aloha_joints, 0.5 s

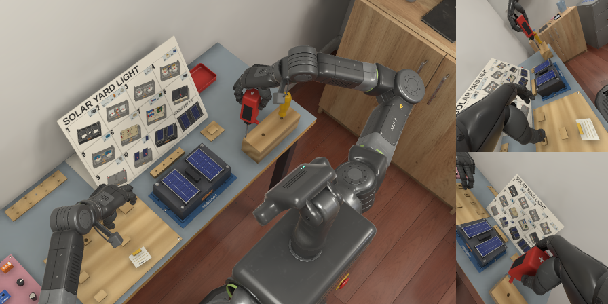R joints 78 78 -50 128 87 -80 30, 383 -283 1097, -1 2 -100, 94 34 -1, 35, tips 16 20 124, 22 70 125, 7 70 125, -10 43 56, -22 41 51. L joints 84 59 -83 108 112 -54 -38, 432 148 986, 2 -13 -99, -20 97 -13, 64, tips 15 -7 125, 24 -87 126, 7 -87 125, -10 -40 66, -22 -39 60. Torso joints 301. Base. Camera -116 462 2347, 30 -41 -86, -73 -68 6
[1.466, 1.023, -1.442, 1.879, 1.951, -0.941, -0.656, 0.67, 0.015, -0.007, 0.125, 0.024, -0.087, 0.126, 0.007, -0.087, 0.125, -0.010, -0.040, 0.066, -0.022, -0.039, 0.060, 1.363, 1.363, -0.874, 2.228, 1.515, -1.395, 0.522, 0.37, 0.016, 0.020, 0.124, 0.022, 0.070, 0.125, 0.007, 0.070, 0.125, -0.010, 0.043, 0.056, -0.022, 0.041, 0.051, 0.301, 0.000, 0.000, 0.000]

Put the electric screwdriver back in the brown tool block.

[1.465, 1.025, -1.441, 1.879, 1.952, -0.941, -0.658, 0.67, 0.015, -0.008, 0.125, 0.024, -0.087, 0.126, 0.007, -0.087, 0.125, -0.010, -0.040, 0.066, -0.021, -0.039, 0.059, 1.305, 1.576, -0.880, 2.282, 1.447, -1.348, 0.675, 0.21, 0.020, 0.066, 0.103, 0.021, 0.046, 0.117, 0.005, 0.046, 0.114, -0.010, 0.043, 0.056, -0.022, 0.041, 0.051, 0.301, 0.000, 0.000, 0.000]
